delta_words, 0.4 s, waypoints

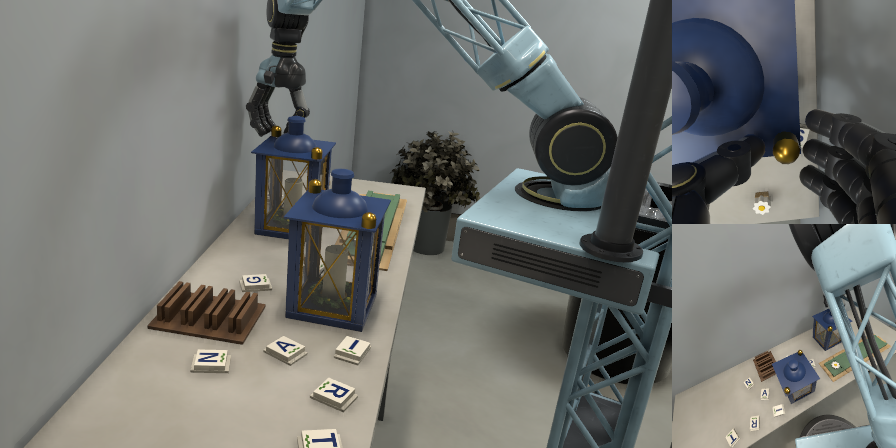R -117 415 1618, -5 100 1, -95 -5 32, 35, tips 0 -30 176, 30 28 178, 0 28 178, -30 28 178. Camera 651, 3 38 92, 100 -7 0

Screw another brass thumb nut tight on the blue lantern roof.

R left 1 up 1 tipaway 1 ccw 27 tipright 1t500500500i500500500m500500500r500500500
